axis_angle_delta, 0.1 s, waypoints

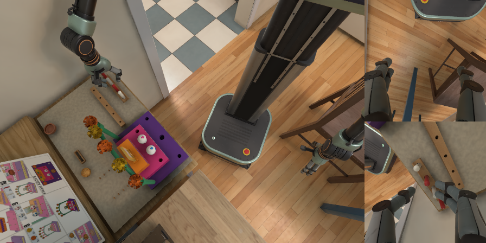R 245 -593 894, 0 0 -100, 60 -80 0, 39, tips 0 -29 145, 12 27 147, -12 27 146. L 144 333 625, -3 12 -99, -100 1 4, 126, tips 0 75 145, 12 -74 147, -12 -74 147. Base. Camera 471 -112 1592, -25 -18 -95, -41 91 -7

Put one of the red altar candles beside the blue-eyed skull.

right position: 0.0 -0.1 -3.5; rotation: -0.22 -0.03 -0.98 0.4; gripper: 3.0; thumb: 0.0 0.4 0.0; index: 0.0 -0.5 -0.1; middle: 0.0 -0.4 0.0
left position: 0.0 0.1 -0.1; rotation: 0.38 -0.70 0.61 0.2
base: 0.0 0.0 0.0
